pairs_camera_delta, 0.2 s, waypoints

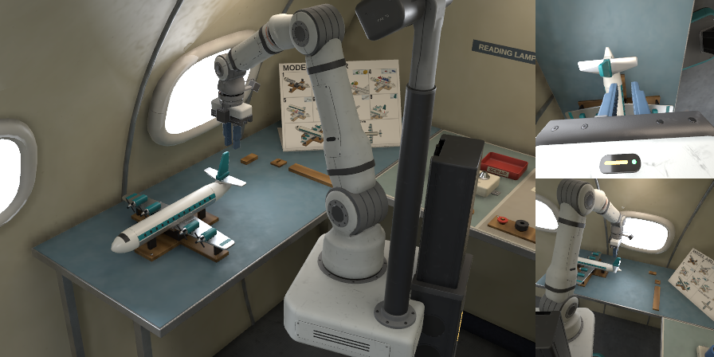R -98 -100 1906, 0 87 50, 77 32 -55, 20. Base. Camera 1080, 0 -87 -49

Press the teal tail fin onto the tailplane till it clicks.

position x=+42 y=-3 z=-40 rotation rx=-0.4 ry=+0.3 rz=-0.4 grip=+40 | base forward=+0 left=+0 turn_left=+0.0
